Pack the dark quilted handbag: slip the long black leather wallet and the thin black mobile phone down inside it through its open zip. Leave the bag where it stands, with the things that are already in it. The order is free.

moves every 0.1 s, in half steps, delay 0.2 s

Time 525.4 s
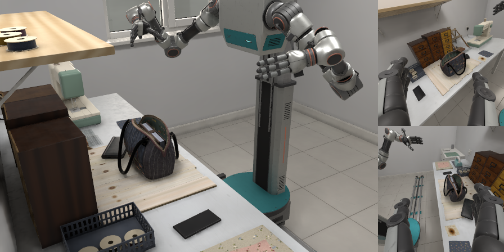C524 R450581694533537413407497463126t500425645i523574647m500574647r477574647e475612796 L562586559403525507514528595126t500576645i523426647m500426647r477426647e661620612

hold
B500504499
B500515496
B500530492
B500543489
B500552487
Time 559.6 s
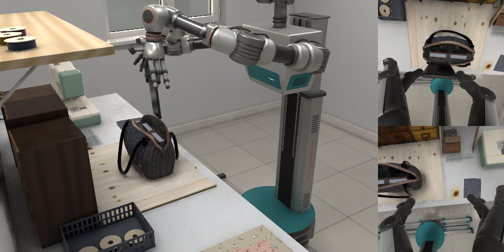C524 R450611659460589480455500589108t500436645i523602629m500562646r477602629e480600746 L462599582490599495456500590068t500541646i523408638m500455647r477407637e547566562

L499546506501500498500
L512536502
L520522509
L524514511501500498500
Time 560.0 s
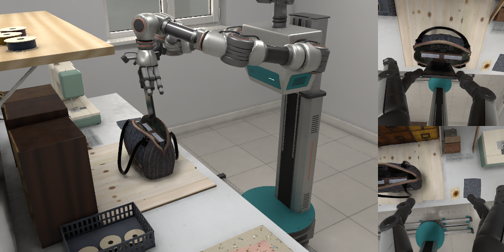C524 R450611659460589480455500589108t500436645i523602629m500562646r477602629e480600746 L458608587495600497455500589068t500541646i523408638m500455647r477407637e542571569

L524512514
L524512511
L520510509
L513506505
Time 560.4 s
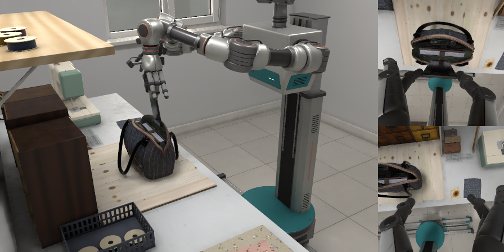C524 R450611660460589480455500589108t500436645i523602629m500562646r477602629e480600746 L463612590495600497455500589068t500541646i523408638m500455647r477407637e544574563

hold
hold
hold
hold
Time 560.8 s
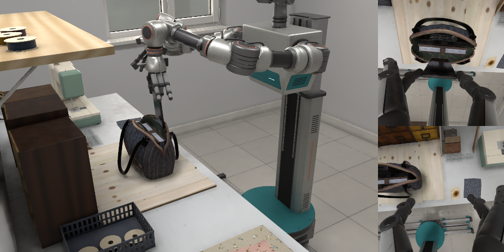C524 R450611659460589480455500589108t500436645i523602629m500562646r477602629e480600746 L466614591495600497455500589068t500541646i523408638m500455647r477407637e546575560

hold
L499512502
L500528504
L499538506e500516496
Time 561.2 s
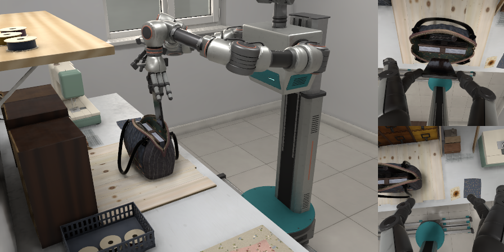C524 R450611659460589480455500589108t500436645i523602629m500562646r477602629e480600746 L466614591495600498455500589068t500541646i523408638m500455647r477407637e546575560

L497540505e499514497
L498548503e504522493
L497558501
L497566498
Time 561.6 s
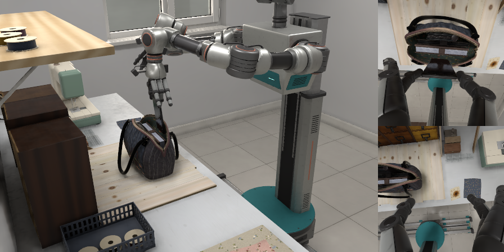C524 R450611659460589480455500589108t500436644i523602629m500562646r477602629e480600746 L465621592496600497455500590068t500541646i523408638m500455647r477407637e545578560

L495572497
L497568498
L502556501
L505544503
